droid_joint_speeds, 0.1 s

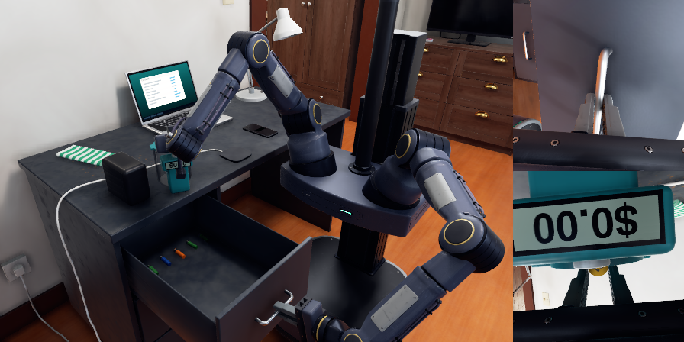R joints -14 44 -23 86 -65 97 -45, 442 -425 402, -41 -86 -31, 90 -43 0, 25. L joints 37 85 27 69 23 59 -45, 517 76 101, -1 -97 -25, 0 -25 97, 10. Torso joints 367. Camera 1044 450 864, -66 -57 -49, -66 75 1

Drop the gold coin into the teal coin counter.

[0.00, 0.01, 0.00, -0.01, 0.00, 0.00, 0.00, 0.81, 0.00, 0.00, 0.00, 0.00, 0.00, 0.00, 0.00, 1.00, 0.000]
